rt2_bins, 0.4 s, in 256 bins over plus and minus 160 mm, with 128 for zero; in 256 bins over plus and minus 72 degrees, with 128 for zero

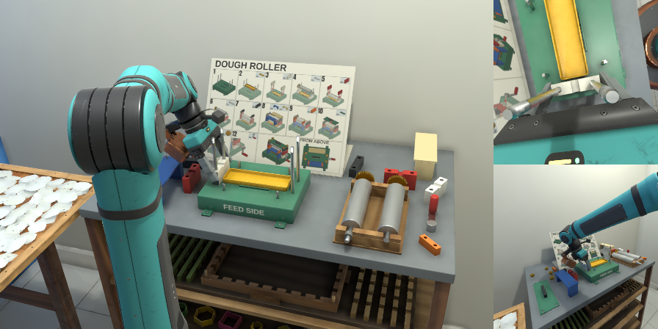R 581 -100 75, -15 -41 -90, -94 34 0, 87. Base. Camera -545 -185 737, 86 1 -50, -2 -100 -5

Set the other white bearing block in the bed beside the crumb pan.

0 133 142 157 128 128 128 53 128 128 128
